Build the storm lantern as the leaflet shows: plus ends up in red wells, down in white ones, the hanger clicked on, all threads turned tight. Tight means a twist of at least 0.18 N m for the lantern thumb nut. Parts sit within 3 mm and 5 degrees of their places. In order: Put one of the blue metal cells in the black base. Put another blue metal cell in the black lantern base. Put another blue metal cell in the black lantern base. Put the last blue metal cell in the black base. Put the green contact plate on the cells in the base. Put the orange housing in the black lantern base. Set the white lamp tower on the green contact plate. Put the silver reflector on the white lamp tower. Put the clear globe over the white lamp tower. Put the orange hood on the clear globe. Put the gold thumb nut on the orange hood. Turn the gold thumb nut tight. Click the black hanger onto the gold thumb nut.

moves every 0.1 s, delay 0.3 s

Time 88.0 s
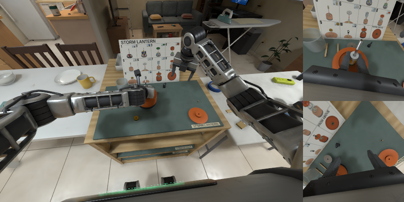C551 R542589369504598522589506455082e578565303 L493601359512557581599500485026e418559293 E494551

L499496492
L497493484
L497491478501501500500
L498492476500503500500
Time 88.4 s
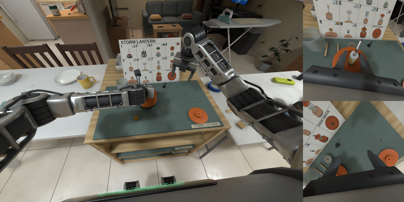C551 R542589369504598522589506455082e578565303 L493600357512558581599500485038e418559292 E494551

L500495476500506500500
L503497478500510500522
L505499477500513500500
L505500478500514500500
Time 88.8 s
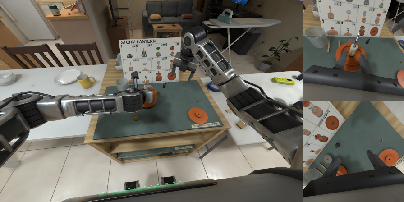C551 R542589369504598522589506455082e578565303 L492597347516557580598500480038e413558290 E494551

L504500486500512500500
L502500495500508500500
L501501499500504500500
L501501500499502500500
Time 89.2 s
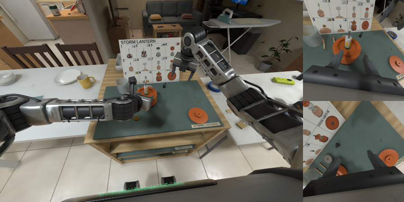C551 R542589369504598522589506455082e578565303 L494596339531557576593501462060e406557287 E494551

L500500500
L500499500500500500500
hold
hold
